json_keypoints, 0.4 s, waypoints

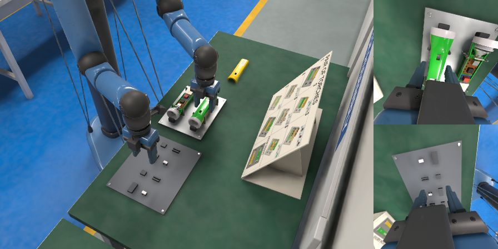R 481 -381 101, 0 0 -100, -100 -10 0, 50. L 499 -57 50, 0 1 -100, -100 -10 0, 49. Base. Camera 943 -802 940, -38 54 -75, 83 56 -2
{"right": {"points": [481.3, -380.7, 220.9, 516.4, -377.1, 100.9, 446.3, -383.9, 100.9]}, "left": {"points": [499.5, -57.9, 170.1, 464.7, -60.5, 50.2, 533.7, -53.8, 50.0]}, "base": [0.0, 0.0, 0.000]}

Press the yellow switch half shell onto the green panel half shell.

{"right": {"points": [481.4, -380.9, 220.5, 516.4, -377.3, 100.6, 446.4, -384.1, 100.5]}, "left": {"points": [498.3, -37.6, 198.0, 463.4, -40.2, 78.1, 532.4, -33.4, 77.9]}, "base": [0.2, -0.1, 0.000]}
